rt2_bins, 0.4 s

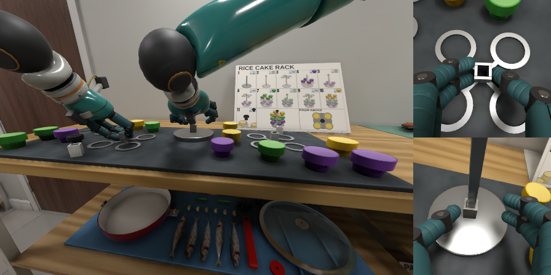R 601 -24 70, 86 -18 -47, -9 -98 20, 50, tips 0 -35 145, 12 33 146, -12 32 147. L 591 187 35, 66 -18 -73, -26 -97 0, 18, tips 0 19 146, 12 -16 147, -12 -16 147. Camera 194 -10 142, 95 -10 -30, -11 -99 0

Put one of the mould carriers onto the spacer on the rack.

0 96 74 148 126 157 173 114 128 129 128 128 128 129 128 128 128 128 128 128 128 128 128 252 128 123 125 128 130 126 128 130 126
